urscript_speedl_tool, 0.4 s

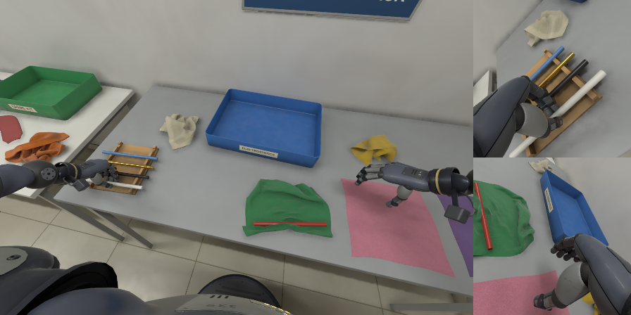R 408 509 266, -5 100 6, -68 -8 73, 80, tips 15 0 124, 21 94 125, 4 94 125, -12 95 121, -28 95 107. L -453 604 356, 0 100 0, -34 0 -94, 8, tips 16 -35 125, 20 -59 126, 5 -56 126, -13 -51 122, -28 -52 110. Base. Head 10 52. Camera 642, 0 79 61, 100 0 0

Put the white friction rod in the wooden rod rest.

speedl(in_tool([0.000, 0.000, 0.000, 0.00, 0.00, 0.00]), a=5) # right
rq_move(42) # right
set_thumb([0.000, 0.000, 0.000]) # right
set_index([0.000, 0.000, 0.000]) # right
set_middle([0.000, 0.000, 0.000]) # right
set_ring([0.000, 0.000, 0.000]) # right
set_little([0.000, 0.000, 0.000]) # right
speedl(in_tool([0.000, -0.001, 0.000, 0.00, 0.00, 0.00]), a=5) # left
rq_move(197) # left
set_thumb([0.000, 0.019, -0.002]) # left
set_index([0.000, -0.026, -0.002]) # left
set_middle([0.000, -0.025, -0.002]) # left
set_ring([0.000, -0.027, -0.002]) # left
set_little([0.000, -0.024, 0.000]) # left
set_base([0.000, 0.000, 0.000])
set_head([0.00, 0.00])
